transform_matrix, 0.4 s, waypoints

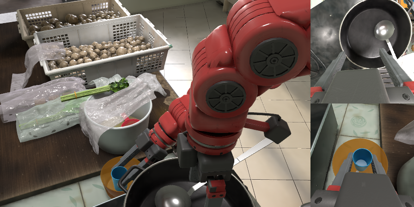R 812 5 27, 74 23 -63, 30 -95 0, 40. L 672 236 257, 0 0 -100, 0 -100 0, 80. Camera 771 503 678, -8 -77 -64, -100 10 0
right matrix: 0.601 0.304 0.739 0.812 0.193 -0.953 0.234 0.005 0.776 0.002 -0.631 0.027; gripper: 0.040
left matrix: 1.000 0.001 -0.001 0.672 0.001 -1.000 -0.001 0.236 -0.001 0.001 -1.000 0.257; gripper: 0.080

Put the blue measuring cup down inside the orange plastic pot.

right matrix: 0.603 0.304 0.738 0.813 0.196 -0.953 0.233 0.004 0.774 0.004 -0.634 0.025; gripper: 0.055
left matrix: 1.000 0.000 -0.001 0.673 0.000 -1.000 0.000 0.236 -0.001 0.000 -1.000 0.257
